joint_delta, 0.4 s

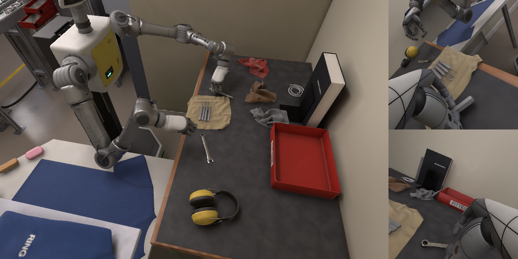R joints 20 29 -1 134 29 -88 32, 608 -274 1022, 31 26 -91, 94 2 33, 8, tips 17 34 123, 18 69 124, 7 47 80, -11 44 71. L joints 60 40 -45 86 96 -79 -55, 680 110 937, 8 -1 -100, 22 98 1, 0, tips 18 -39 123, 19 -62 124, 7 -49 68, -11 -47 61. Torso joints 718. Base. Camera 775 -879 1820, -14 61 -78, 98 22 -1

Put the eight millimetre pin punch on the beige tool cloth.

R500500500500499500500501t500500500i500500500m500501500r500500500 L477530504577439558652500t500491497i501507497m500500500r500500501 B500500500
